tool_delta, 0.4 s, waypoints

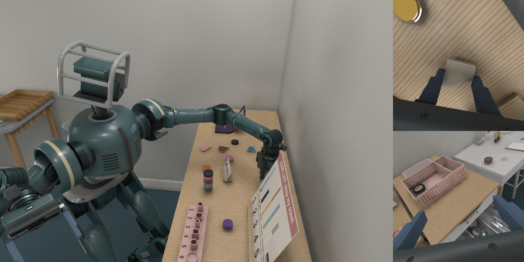R -329 559 440, 64 46 -61, -69 0 -72, 110. L 287 788 955, 0 100 0, 41 0 -91, 46. Base. Camera 831, 0 50 87, 100 1 0

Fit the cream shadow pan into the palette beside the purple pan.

R500500500 L500360464500501554496
